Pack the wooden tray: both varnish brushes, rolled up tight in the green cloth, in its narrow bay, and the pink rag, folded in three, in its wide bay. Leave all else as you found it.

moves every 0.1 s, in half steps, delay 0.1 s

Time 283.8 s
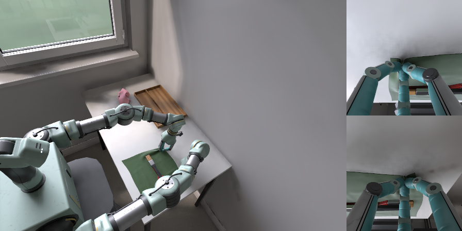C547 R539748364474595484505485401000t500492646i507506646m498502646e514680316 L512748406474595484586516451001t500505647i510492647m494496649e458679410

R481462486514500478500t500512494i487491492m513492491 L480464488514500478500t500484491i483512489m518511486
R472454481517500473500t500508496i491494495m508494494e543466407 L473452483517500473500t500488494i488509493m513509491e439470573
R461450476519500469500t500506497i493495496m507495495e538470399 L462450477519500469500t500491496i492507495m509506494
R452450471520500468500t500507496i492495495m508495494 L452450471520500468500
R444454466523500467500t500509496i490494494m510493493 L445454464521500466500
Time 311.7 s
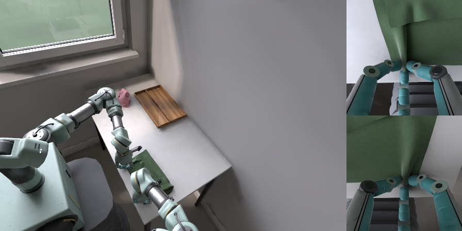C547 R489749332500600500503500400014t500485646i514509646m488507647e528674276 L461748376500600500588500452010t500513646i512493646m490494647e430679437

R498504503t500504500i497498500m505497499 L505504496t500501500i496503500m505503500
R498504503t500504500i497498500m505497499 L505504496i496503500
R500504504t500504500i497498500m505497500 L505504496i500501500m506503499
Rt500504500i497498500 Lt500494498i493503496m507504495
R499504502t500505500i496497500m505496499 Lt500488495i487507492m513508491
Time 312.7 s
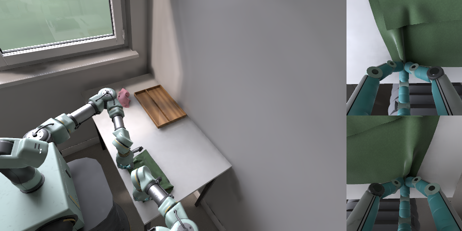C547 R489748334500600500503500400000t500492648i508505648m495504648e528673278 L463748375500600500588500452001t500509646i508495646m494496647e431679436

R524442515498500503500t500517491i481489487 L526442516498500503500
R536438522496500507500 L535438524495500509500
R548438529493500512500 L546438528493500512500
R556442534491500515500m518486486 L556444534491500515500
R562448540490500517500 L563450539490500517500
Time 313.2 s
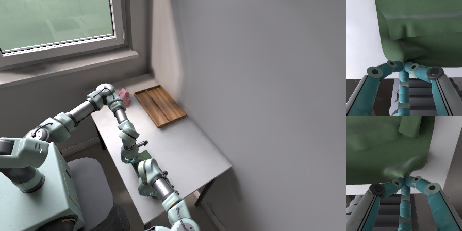C547 R496738337496600497503497400000t500494648i509505648m498504648e528666277 L469737379496600498588503452001t500509646i508495646m494496647e431671437

R566460542489500519500 L568460542490500517500
R570472543488500520500 L570472543489500519500
R572490544486500522500 L572490544486500522500
R572506544485500524500 L572506544484500526500
R563520539486500522500 L565520540485500524500
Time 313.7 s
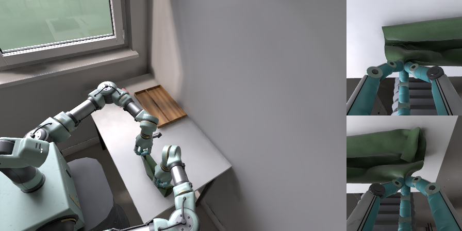C547 R510730346481598488504489401000t500494648i509505648m498504648e526661284 L483730388481598489587511452001t500509646i508495646m494496647e436666433

R555528533489500519500 L552528534489500519500
R542532528492500514500 L542532528492500514500
R535534524494500510500 L535534524495500509500
R532536520496500507500 L532536520496500507500
R531536519496500507500 L531536519496500507500
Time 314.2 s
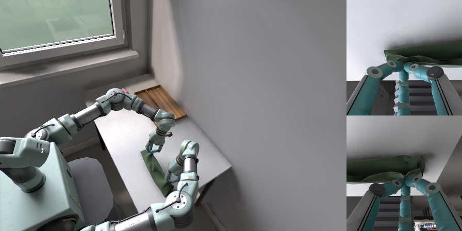C547 R522736353468593480506481402000t500494648i509505648m498504648e523666298 L495736395467592480585519450001t500508646i508495646m494496647e446669424

R531534519496500507500 L529534518496500507500
R526530516 L526530516497500505500
R515520509498500503500 L517518510498500503500
R505508503
hold
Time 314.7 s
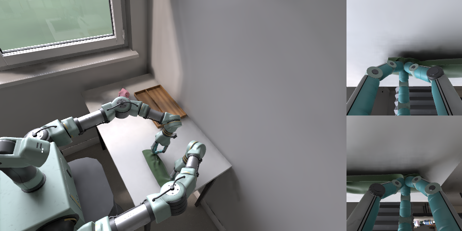C547 R528743357463590478507479403000t500494648i509505648m498504648e519673309 L501743399463590477584522450000t500508646i508495646m494496647e454675416

L497498498
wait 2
L497498498
R498498496
R496500495
hold
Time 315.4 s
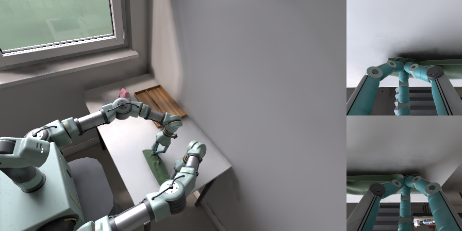C547 R528743358463590477507478403000t500494648i509505648m498504648e518674310 L502744399463590477584522450000t500508646i508495646m494496647e454675415

hold
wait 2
Ri481489487 Lt500489494i484509490
Rt500507494i488493491m509492491 Lt500495496i491505493m509506492
Rt500492498i503501497m493501497 Lt500508500i504498499m494498498
Rt500483499i513507499m481508499 Lt500517501i513492500m484492500
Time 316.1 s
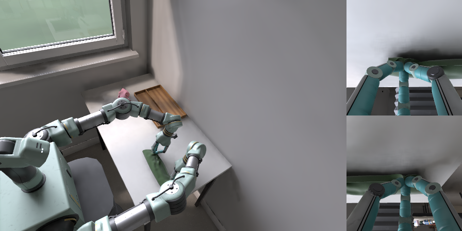C547 R528744357463590477507478403000t500494647i509505648m498504647e518674309 L502743399463590477584522450001t500508646i508495646m494496647e454675415

Rt500481500i515509500m478510500 Lt500518502i515491501m483490501
Rm484509502 Lt500512501
Rt500494500i505504500m493504501 Lt500504500i505497501m494496500
Rt500499500i501501500
R498496499
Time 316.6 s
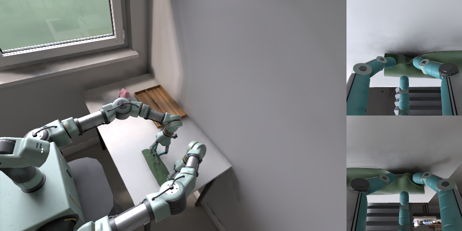C547 R528744357463590477507478403036t500474646i523513646m478513647e518674309 L502743399463590477584522450037t500527647i523487646m477487646e454675415

R502496501 L500498500
R505496503501500498500 L505498503501500498500
R507498504502500497500 L509498505502500497500
R509498505503500495500 L509498508503500495500
R509498505 L509496508
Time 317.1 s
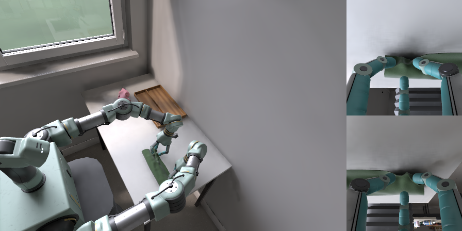C547 R530744358464591478507479402036t500474646i522513646m478513647e518674310 L503744400464590478584521450037t500526647i523487647m477487646e455675415

R509498505502500497500 L509496505502500497500
R509498505502500497500 L509496505502500497500
R510498503503500495500 L509498505503500495500
R510496503503500495500 L509498505503500495500
R508492502503500495500t500495500i504502500m496502500 L509494505503500495500t500504500i504497500m496498500
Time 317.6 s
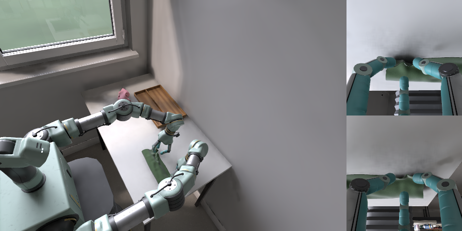C547 R533744360466592480506481402036t500474646i522513646m478513647e517674312 L506744402466592479584520450037t500526647i523487647m477487646e456675413

R505480499505500491500t500487500i511507500m489507500 L503480507506500490500t500513500i511493500m489494500
R502464492508500484500t500479500i518510500m482511500 L496464507509498485500t500520500i518489500m482490500
R497446486512506477500t500475500i523513500m477513500 L485446505515494479500t500525500i523487500m478487500
R487436483515514472500t500474500i524514500m476514500 L478436498517486475500t500526500i524486500m476486500
R474446482511530474500 L472444488520470479500
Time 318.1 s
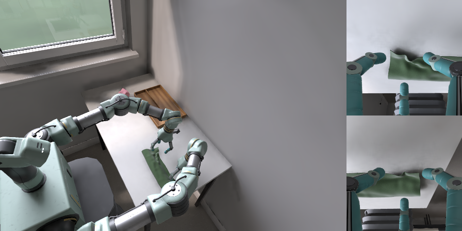C547 R534738360476596485503485401082t500450647i542524647m458524647e520669306 L506738403476596485587515453082t500550647i542475647m458476647e452671418

R462462486508546479500 L471462478517454484500
R455480489502556485500 L472482473512444491500
R453490492501560487500 L473490472511440493500
R452494494500562488500 L472494469510438495500
R450494493500562488500e507510476 L471492466510438495500
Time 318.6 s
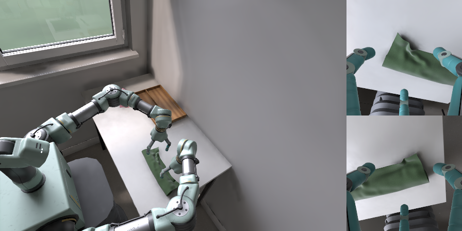C547 R527732358488599495467491406112t500436647i555532647m445532647e524662292 L501732399490599491599509487112t500564647i555468647m445468646e441666428

R450492493501562487500 L471492466510438495500
R451492491500562488500 L471492466510440495500e488516512
R452492494500560488500 L472492469510440495500
R454492495500558488500 L474494470510442495500
R459494494499550490500 L478494475509450496500
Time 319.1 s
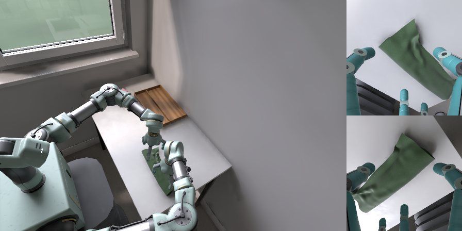C547 R517731357496600500428497430112t500436647i555532647m445532647e525663287 L496730392498600496594504533112t500564647i555468647m445468646e437668432

R468494495500538493500 L482496480507462497500
R482496496500522496500 L489494487504478498500
R491498499501510498500
hold
R498498499
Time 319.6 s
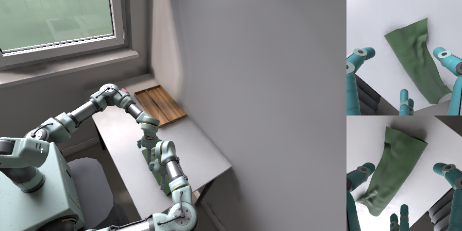C547 R512730356500600500415500448112t500436647i555532647m445532647e525663288 L493730389500600500585500552112t500564647i555468647m445468646e437668432

hold
Rt500501500i500499500m500499500 L498500499t500499500i499501500m501500500
R498510499 L497512498
R498528499 L497530498
R498552499 L497550498
R497564498i499500500 L498564499
R497566498 L498564499
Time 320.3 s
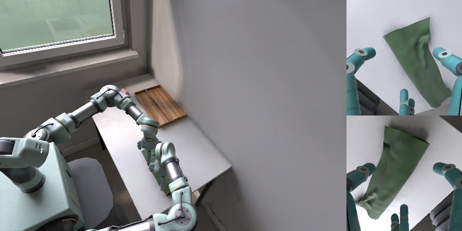C547 R512734356500600500415500448111t500437647i555531647m445531647e526666288 L493734389500600500585500552110t500563647i554468647m445468646e437671432

R497558498 L498558499
R498546499 L498546499
R498536499 L498538499
R498522499 L498524499
L498510499
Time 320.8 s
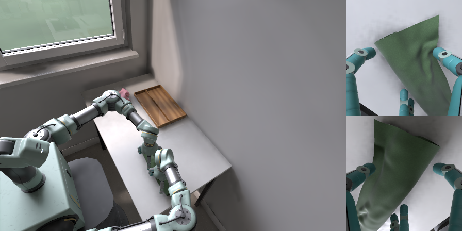C547 R512747356500600500415500448110t500437647i555531647m445531647e526674289 L493747389500600500585500552110t500563647i554469647m445468646e438679432

hold
Rt500504500i496498500m503499500 Lt500497500i497502500m504503500
Rt500512500i489494500m510495500 Lt500489500i491505500m511507500
R500498500m510495500 Lt500489500i491505500
Rt500508500i496497500m508495500 Lt500491500i492504500m505503500
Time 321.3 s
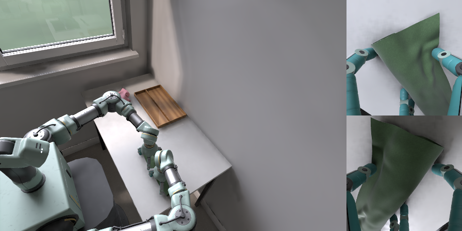C547 R512749356500600500415500448103t500441647i551529647m448530647e526675289 L493748389500600500585500552103t500559647i551470647m449470646e438680432

Ri497498500m504498500 Li496502500m503502500
Rt500495500i496498500m503498500 Lt500505500i497502500m504502500
Rt500499500i490494499m508495499 Lt500501500i492505499m510506499
Rt500506500i485491498m514492498 Lt500494499i487508498m515509498
Rt500510499i486492498m513492498 Lt500491499i487508498m514508498
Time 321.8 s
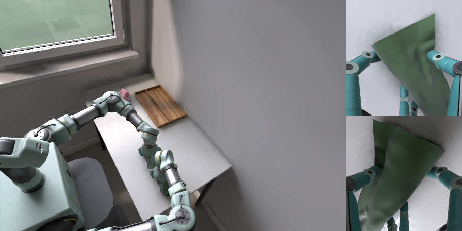C547 R512749356500600500415500448085t500446647i542524646m457525647e526675289 L493748389500600500585500552085t500554647i543475647m458476646e438680432

Rt500509499m509495499 L500498500t500491499m510506499
Rt500507500i495497500m505497500 Lt500494500i495503500m506503500
R501498498 Lt500495500
L500498500m501501501
Rt500502500i499499501
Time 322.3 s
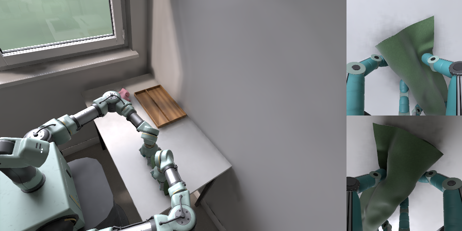C547 R512749356500600500415500448056t500458646i528516645m470517645e526675289 L493748389500600500585500552056t500542646i529483645m473484645e438680432

R500498500t500503499i497499500m503498500 Lt500497500i497501500m502502500
Rt500507499i493496499m507496499 L500498500t500493499i493504498m507504498
R500500500t500509498i490495497m510494497 Lt500491499i491505498m510506497
R500500500t500509498i491494497m510494497 L502500501t500492499i491505498m510505498
R500500500t500510499i492494498 Lt500493499i493504498m508504498
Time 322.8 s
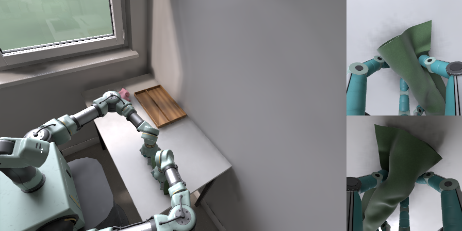C547 R513749356500600500415500448048t500461646i523515645m475516645e526675289 L494749390500600500585500552043t500535645i524486644m478487644e438680432

R500500500 L502500501t500494499i494504499m506504499
R500500500t500510498m505495498 Lt500494499i495504499m505504499
R500502500t500511498i495493498m506494499 Lt500495499i495503499m505503499
L500498500t500495499i496502499m505503499
Lt500495500i496502500
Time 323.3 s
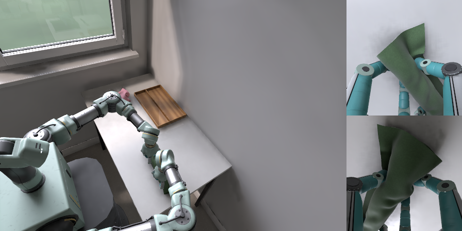C547 R513749357500600500415500448043t500462646i518515645m478515644e526675289 L494749390500600500585500552025t500528644i516491643m486491643e438680432

Rm506493497 Li497502500m504503499
R500502500t500511498i495492497 L500498500t500496500i497502500m504504499
Rm506493497 Lt500495499i496502499m505504499
Rt500511498 Lt500494498i496502499
Rt500509498i497497499m504495499 Lt500494498i497502499m503504498
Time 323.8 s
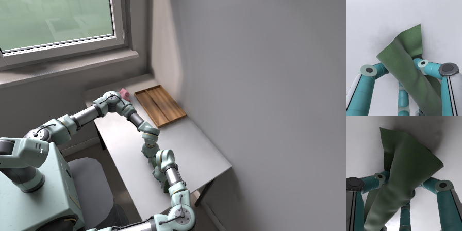C547 R513749357500600501415501448033t500466646i515510643m482513644e526675289 L494749390500600500585500552016t500524645i511493643m491493643e438680432

Rt500507499i497497500m504497500 Lt500495499i497503499m503503499
Rt500506499i497498500m504497500 L501498498m503503499
R499498497t500505499i497498499m504497499 Lt500499500i501500501m499501501
Rt500506499i496497499m504497499 Lt500501501i503498502m497500502
hold
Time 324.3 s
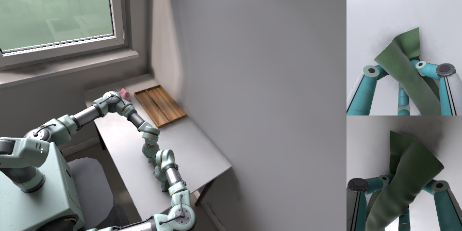C547 R513749357500600500415500448019t500474645i511507642m488507643e526675289 L495749390500600500585500552008t500519644i508495642m494495642e438680431

R500498500t500505499m503498499
Rt500505499i497497499 Li500500501
Rm503498499 Lm500501500
Ri497497499
Rt500505499 Lt500500501
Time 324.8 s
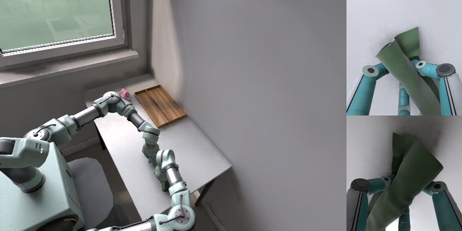C547 R514749357500600500415500448013t500478645i508506642m491506642e526675289 L495749390500600500585500552012t500520645i511494644m492495644e438680431

Ri497497499
Rm503498499
Rt500506498i496496498
hold
Rm504497498
Lm500500501
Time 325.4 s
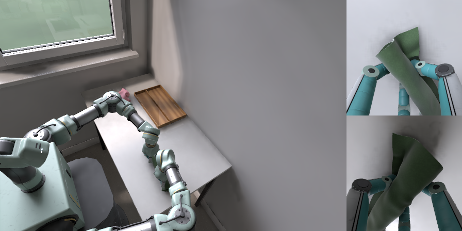C547 R514749357500600500415500448012t500479645i507506643m491506643e526675289 L495749390500600500585500552011t500519645i510494644m492495644e438680431

Lt500501501i501500501m499500501
Li502499501
Lm499500501
R498494499 L498492499t500502501
R498478499 L498478499m499500501
R498458499 L498458499i500500501
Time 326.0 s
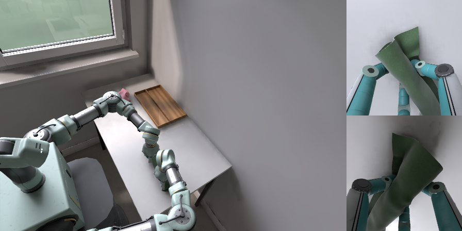C547 R514749357500600500415500448012t500479645i507506643m491506643e526675289 L495749390500600500585500552014t500519646i512493645m491494646e438680431

R498436499 L498438499
R498424499 L500424500
R503422502 L505422503
R517426510t500506498 L519424511500498500500t500499500
R543434526500498500500 L541434525
